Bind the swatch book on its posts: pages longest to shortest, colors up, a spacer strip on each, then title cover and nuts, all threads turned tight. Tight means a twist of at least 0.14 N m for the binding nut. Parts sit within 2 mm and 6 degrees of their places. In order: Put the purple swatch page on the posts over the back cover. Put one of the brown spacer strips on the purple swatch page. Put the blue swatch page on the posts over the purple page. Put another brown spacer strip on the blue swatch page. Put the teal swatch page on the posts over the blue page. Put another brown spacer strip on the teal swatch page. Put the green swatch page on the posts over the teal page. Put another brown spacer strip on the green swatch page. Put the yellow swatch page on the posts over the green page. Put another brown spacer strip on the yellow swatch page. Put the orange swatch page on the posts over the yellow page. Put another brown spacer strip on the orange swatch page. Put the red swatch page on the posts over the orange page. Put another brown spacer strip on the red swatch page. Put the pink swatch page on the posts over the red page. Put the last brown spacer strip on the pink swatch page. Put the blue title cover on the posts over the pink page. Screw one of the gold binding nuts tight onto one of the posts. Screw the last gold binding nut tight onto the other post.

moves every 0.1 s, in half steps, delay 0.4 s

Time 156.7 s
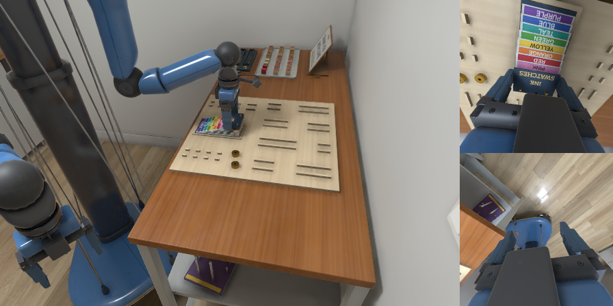C539 R412634333500600500425500434094e354598384 L491642471499600500523501597089e413601470

hold
hold
hold
hold
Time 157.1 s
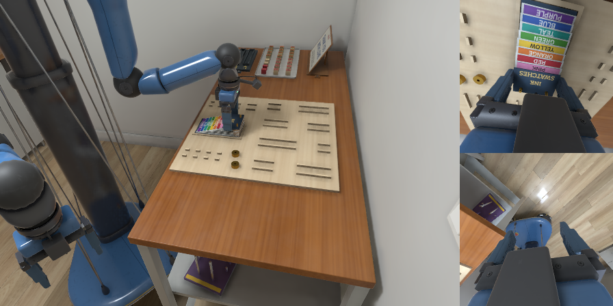C539 R412634333500600500425500434094e354598384 L491643471499600500523501597094e413601470

L500496500
L500492500
L500482500
L499474496502500498496
L500474486502504500500
L501480469500510500500
L505490446498516500496
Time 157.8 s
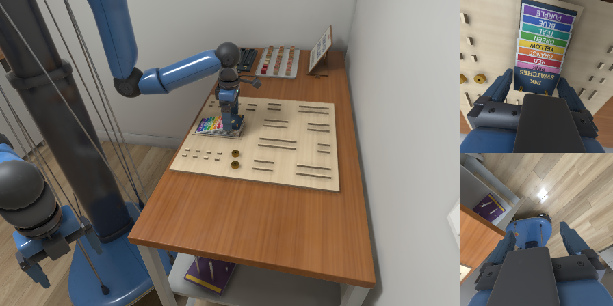C539 R412634333500600500425500434094e354598384 L491642471499600500523501597094e414601470

L506496428500522500500
L508500415500526500496
L507500410498526500500
L505502412498526500496
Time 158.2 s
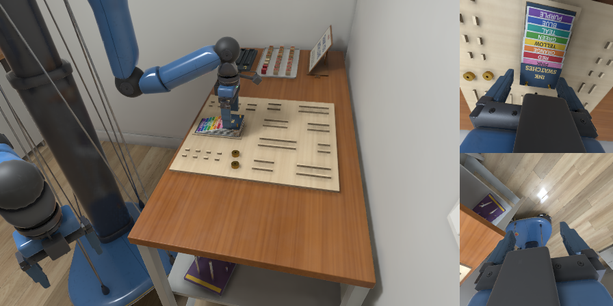C539 R411634333500600500425500434094e354598384 L491637466500600500528500596086e415601470

L505506420500524500500
L504518440500518500496
L504528461498512500500
L503532479498506500496
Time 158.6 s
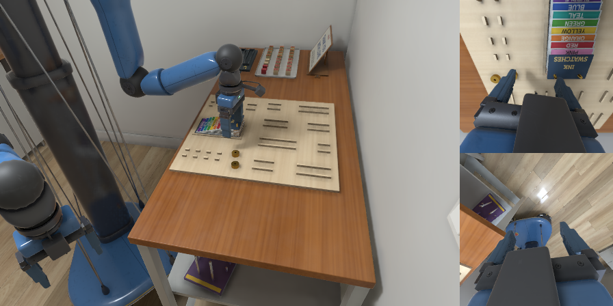C539 R412634333500600500425500434094e354598384 L493637447500600500545500589078e421601469

L501530494
L500522500498500500496
L500512500
L500504500500500498496
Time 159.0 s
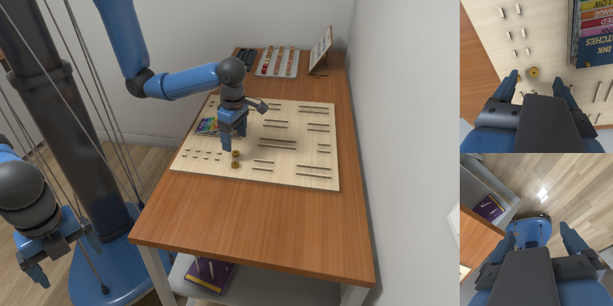C539 R412634333500600500425500434094e354598384 L494642435500600500556500583070e423601468

hold
L498500500500500500496
hold
L500500502500500500496
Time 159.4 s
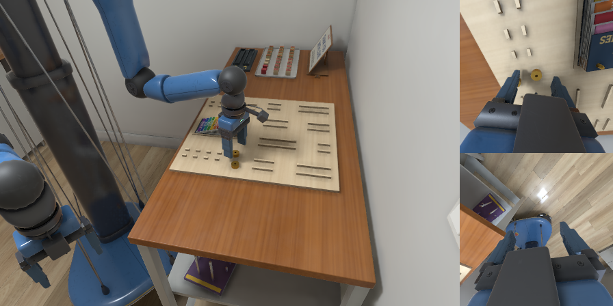C539 R411634333500600500425500434094e354598384 L494646435500600500556500583062e423601468

hold
L500506500500500500496
L498512500
L498518500500500500496
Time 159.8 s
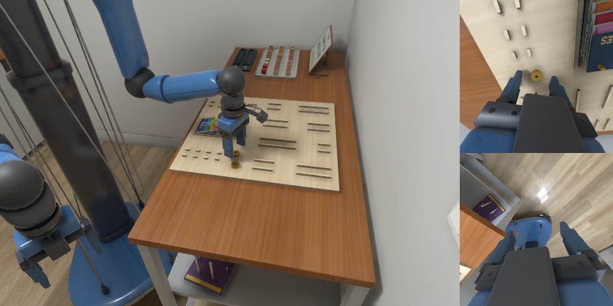C539 R411634333500600500425500434094e354598384 L494646435500600500556500583054e422601468

L500520500
L500514500500500500496
L500506500
L500502500500500500496
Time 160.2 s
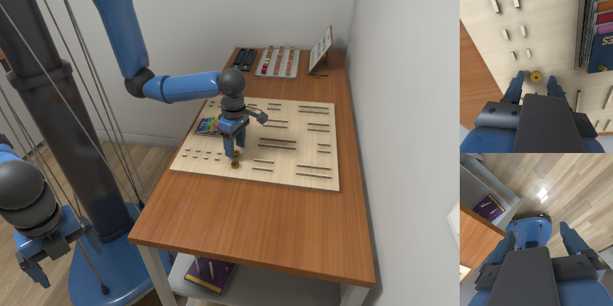C539 R412634333500600500425500434094e354598384 L494648435500600500556500583046e422601468

hold
L500500500500500500496
hold
L500500500500500500496
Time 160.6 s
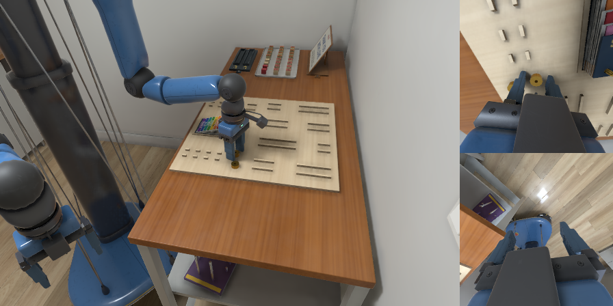C539 R412634333500600500425500434094e354598384 L494650435500600500556500583038e422601468

hold
L500498500500500500496
hold
L500498500500500500496
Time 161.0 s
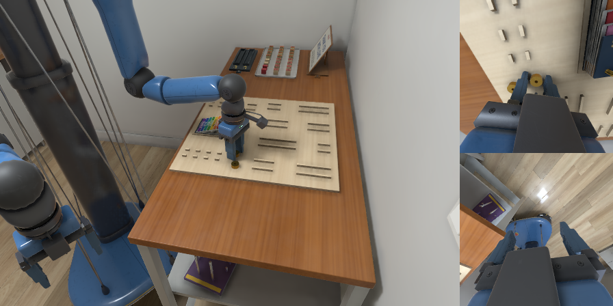C539 R411634333500600500425500434094e354598384 L494651435500600500556500583030e422601468

hold
L498500500500500500496
hold
L500496502500500500496
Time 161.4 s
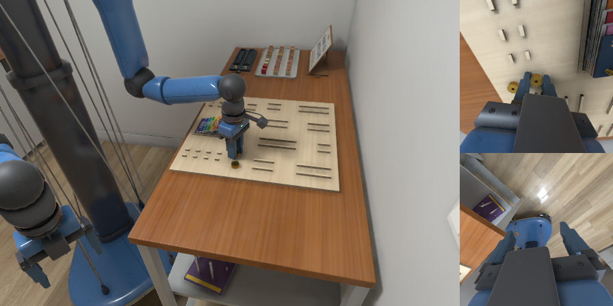C539 R411634333500600500425500434094e354598384 L494650435500600500556500583023e422601468

L500492502
L502476510500496500500
L504460524500492500500
L505450544500486500500
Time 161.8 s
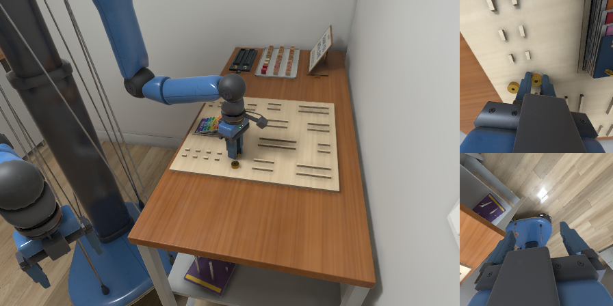C539 R412634333500600500425500434094e354598384 L494650435500600500556500583023e422601468

L509446563500480500500
L511456577500476500500
L512472585502472500500
L513486587502472502500
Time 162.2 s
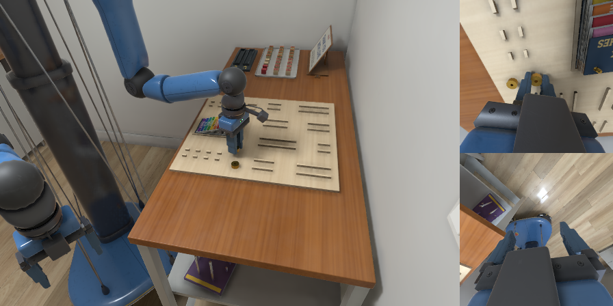C539 R412634333500600500425500434094e354598384 L495644439500600500553500585023e422601469

L513496587502472500500
L512502581502474500500
L510504571500476500500
L509504553500482500500
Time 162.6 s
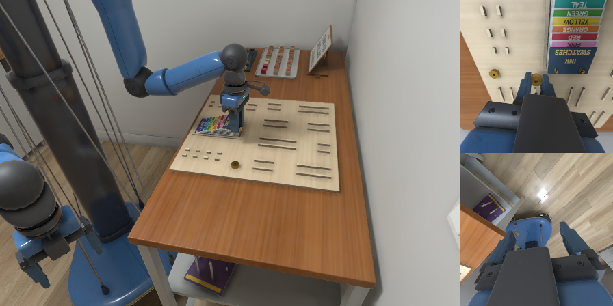C539 R411634333500600500425500434094e354598384 L497636456500600500535500594023e422601469

L506506534502488500500
L503506516
hold
L500500500
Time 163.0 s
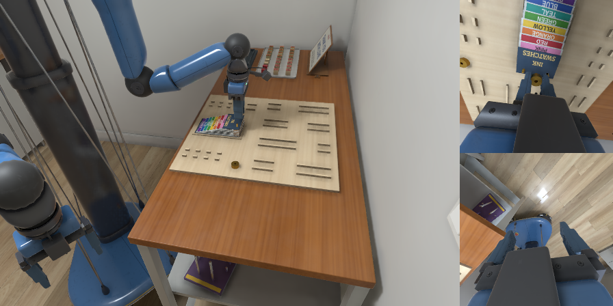C539 R412634333500600500425500434094e354598384 L499636473500600499517501599023e423601470

L500500500
hold
hold
hold
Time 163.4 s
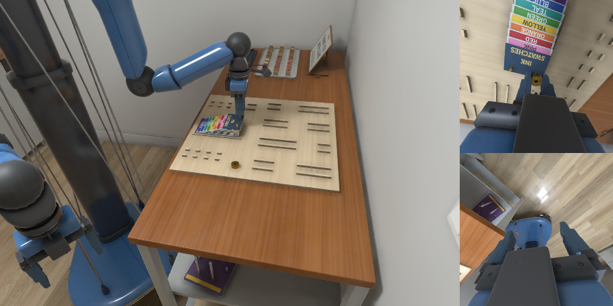C539 R411634333500600500425500434094e354598384 L499637476500600500514500599023e423601470

L500500500
L500502500
L500506500
L498510500
L498510500
L500510500
L500508500
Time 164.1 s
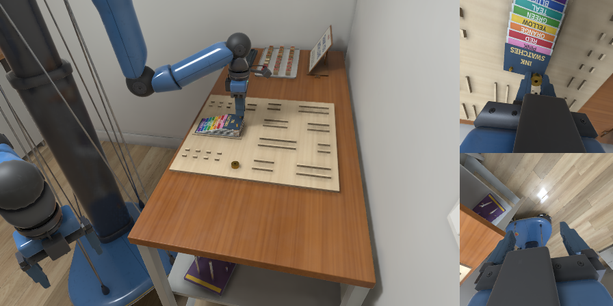C539 R412634333500600500425500434094e354598384 L500638476500600500514500599023e423601470

L500506500
hold
hold
L500500500500516500492
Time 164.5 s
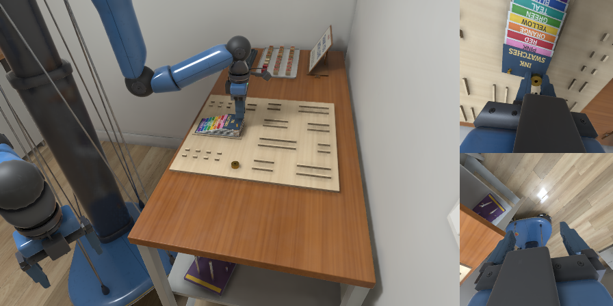C539 R412634333500600500425500434094e354598384 L499640476500600500514500599023e422601470

L500500500500534500500
L500500500500558500500
L500500500500578500500
L500500500500594500500
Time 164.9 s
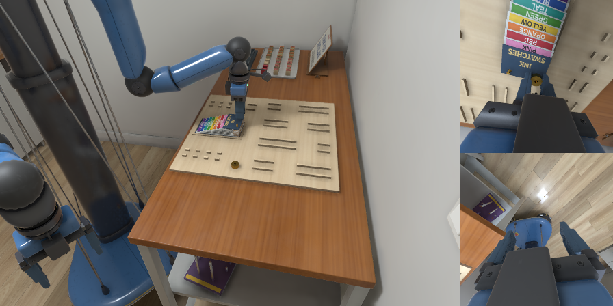C539 R411634333500600500425500434094e354598384 L499641476500600500518500598023e422601470

L500500500500604500500
L500500500500608500500
L500500500500608500500
L500500500500608500500
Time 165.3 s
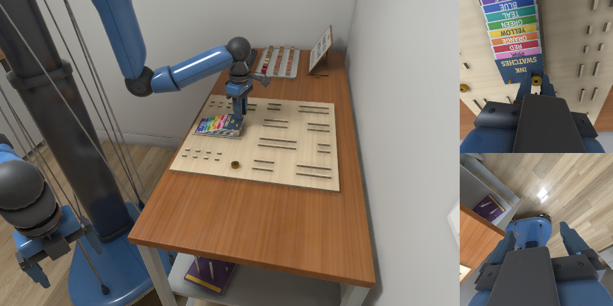C539 R411634333500600500425500434094e354598384 L499641476500600500568500574022e422601470

L500500500500608500500
L500500500500608500500
L500500500500608500500
L500500500500608500500
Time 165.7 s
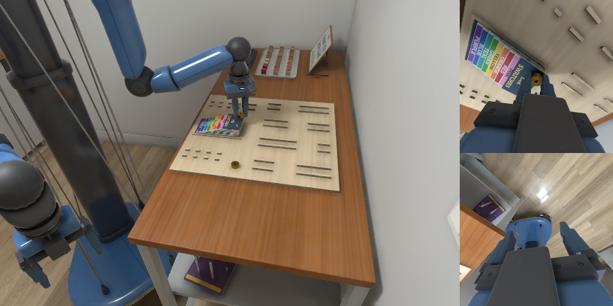C539 R411634333500600500425500434094e354598384 L499641476500600500600500501022e422601470

L500500500500606500500
L500500500500608500500
L500500500500608500500
L500500500500608500500
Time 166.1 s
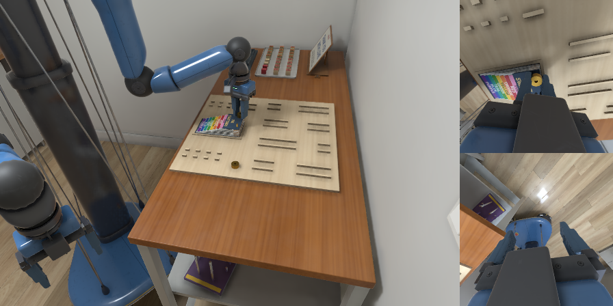C539 R411634333500600500425500434094e354598384 L499641476500600500569500428022e422601470

L500500500500608500500
L500500500500608500500
L500500500500608500500
L500500500500608500500
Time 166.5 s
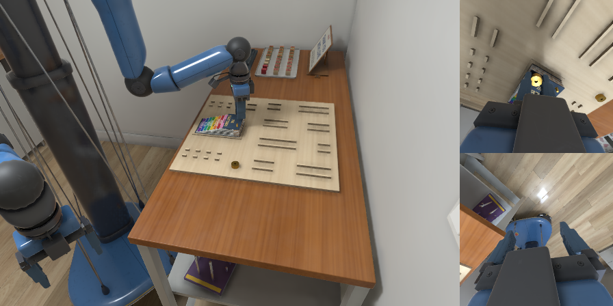C539 R411634333500600500425500434094e354598384 L499641476500600500495500400022e422601470

L500500500500608500500
L500500500500608500500
L500500500500608500500
L500500500500608500500
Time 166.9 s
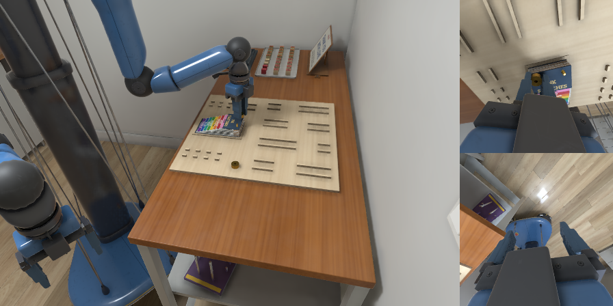C539 R411634333500600500425500434094e354598384 L499641476500600500423500436022e422601470

L500500500500608500500
L500500500500608500500
L500500500500606500500
L500500500500600500500
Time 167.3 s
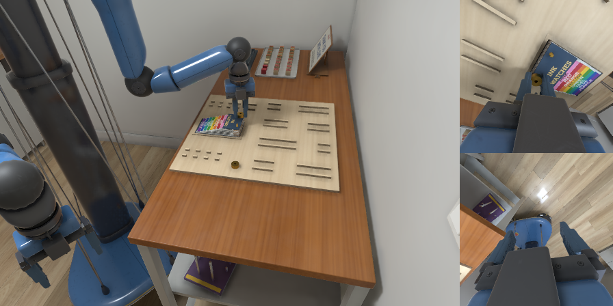C539 R411634333500600500425500434094e354598384 L499641476500600500401500512022e422601470

L500500500500588500512
L500500500500566500500
L500500500500542500500
L500498500500508500500
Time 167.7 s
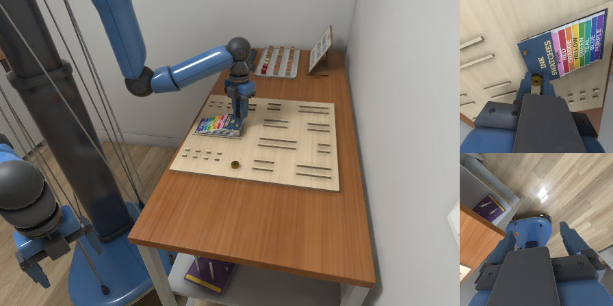C539 R411634333500600500425500434094e354598384 L499641476500600500439500579022e422601470

L498498500500474500500
L498500500500444500500
L500500500500420500500
L500500500500404500500
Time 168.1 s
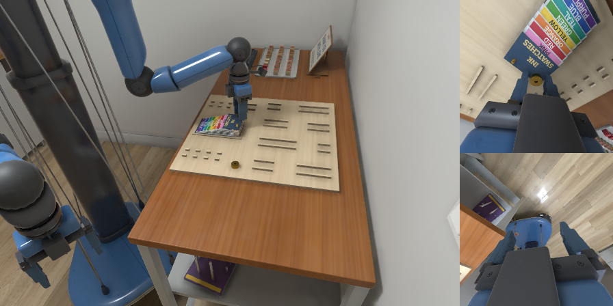C539 R412634333500600500425500434094e354598384 L499641476500600500467500594034e422601470

L500500500500396500500
L500500500500392500500
L500498500500392500500
L500498500500392500500
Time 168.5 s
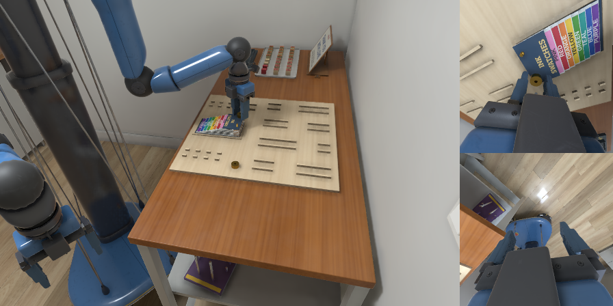C539 R411634333500600500425500434094e354598384 L499641476500600500422500562034e422601470

L500500502500392500500
L500500502500392500500
L500500500500390500500
L500500500500390500500
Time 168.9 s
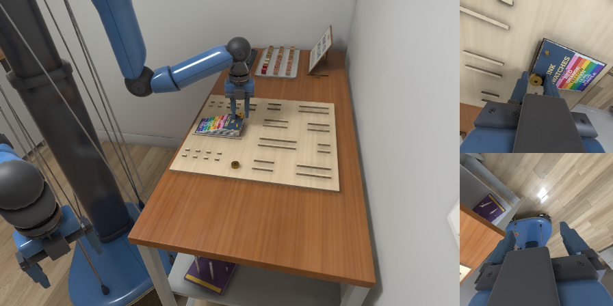C539 R412634333500600500425500434094e354598384 L499641476500600500400500496034e422601470

L498500500500392500500
L498500500500392500500
L500498500500392500500
L500498500500392500500
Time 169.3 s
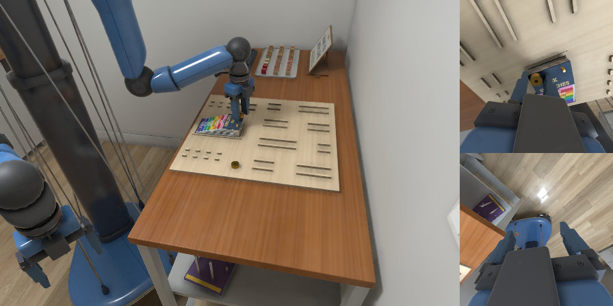C539 R412634333500600500425500434094e354598384 L499641476500600500444500417034e422601470

L500500500500392500500
L500500500500390500500
L500500500500390500500
L500500500500392500500
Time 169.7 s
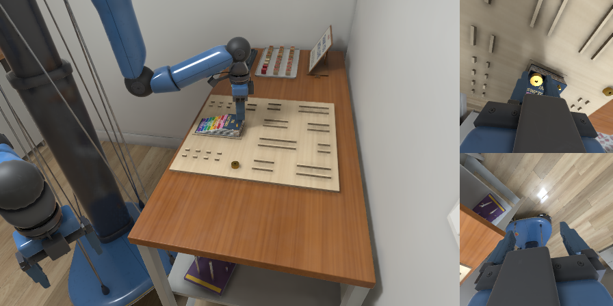C539 R411634333500600500425500434094e354598384 L499641476500600500522500403034e422601470

L500500500500392500500
L500498500500392500500
L500498500500392500500
L500500500500390498500
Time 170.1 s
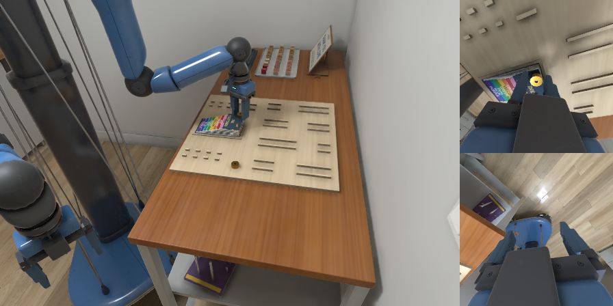C539 R412634333500600500425500434094e354598384 L499641476500600500587500451034e422601470

L500500500500392498500
L498500500500400500500
L500500500500412500481
L500500500500434500500
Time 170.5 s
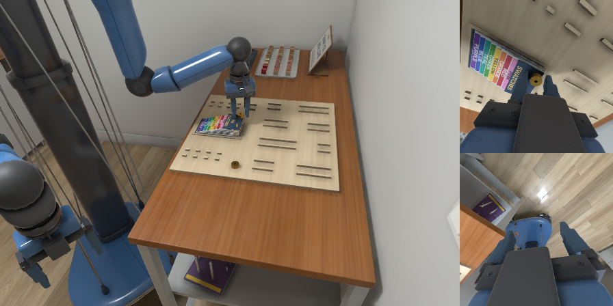C539 R412634333500600500425500434094e354598384 L500641476500600500595500531034e422601470

L500498500500456500500
L500498500500476500500
hold
hold
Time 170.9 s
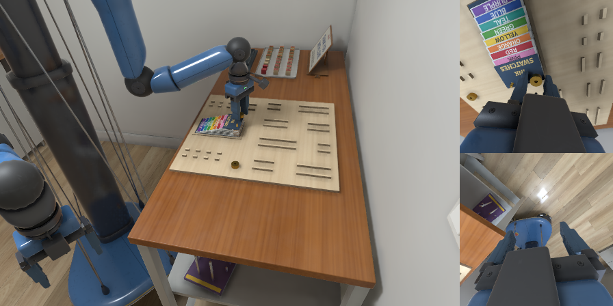C539 R411634333500600500425500434094e354598384 L499641476500600500557500582034e422601470

hold
L500500500500500500491
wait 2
L500500500500516500500
L500502500500536500500
L500502500500558500500
L500502500500578500500
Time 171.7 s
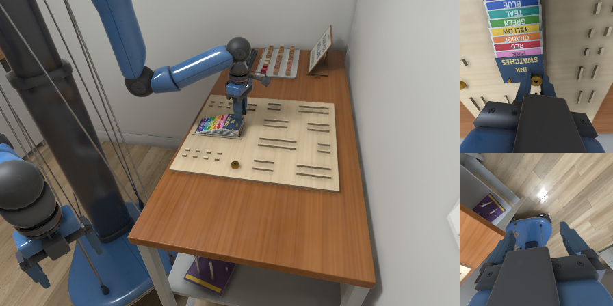C539 R411634333500600500425500434094e354598384 L499641476500600500548500588023e422601470

L500502500500596500500
L500502500500606500500
L500502500500608500500
L500500500500610500500
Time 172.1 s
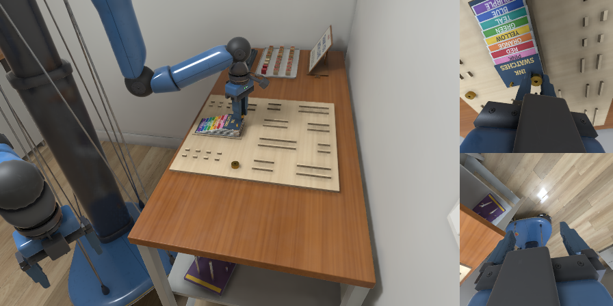C539 R411634333500600500425500434094e354598384 L499641476500600500574500567023e422601470

L500500500500610500500
L500500500500608500500
L498500500500608500500
L498500500500610500500
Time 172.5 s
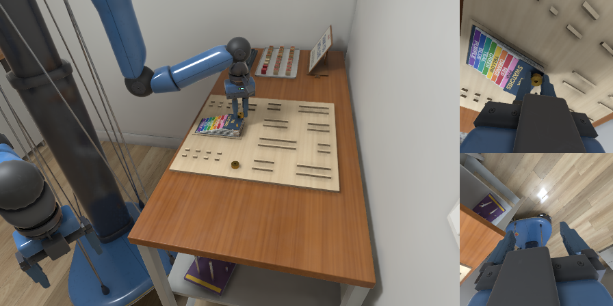C539 R411634333500600500425500434094e354598384 L499641476500600500600500495023e422601470

L498500500500610500500
L498500500500608500500
L498500500500608500500
L498500500500608500500
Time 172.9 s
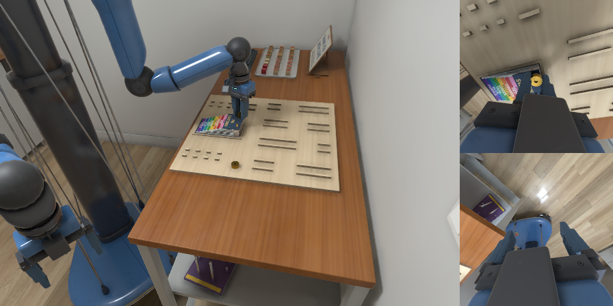C539 R412634333500600500425500434094e354598384 L499641476500600500564500423023e422601470

L498500500500608500500
L498500500500610500500
L498500500500610500500
L498500500500608500500
